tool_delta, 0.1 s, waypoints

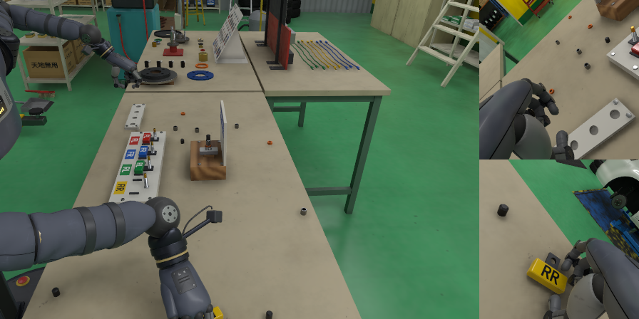R -56 622 406, 3 100 -5, 51 -6 -86, 23, tips 17 21 107, 17 73 107, 6 43 74, -10 40 66, -21 40 59. L -398 498 1286, 6 100 0, -100 6 2, 14, tips 18 -26 106, 18 -67 108, 6 -44 74, -10 -40 66, -21 -39 59. Base. Camera 621, 2 52 85, 100 -3 0

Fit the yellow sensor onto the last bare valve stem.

R500500499500500500499t500503500i500498500m500500500l500500499 L500500500500500500499t500501501i500501500m500500500r500500500l500500499 B501500500
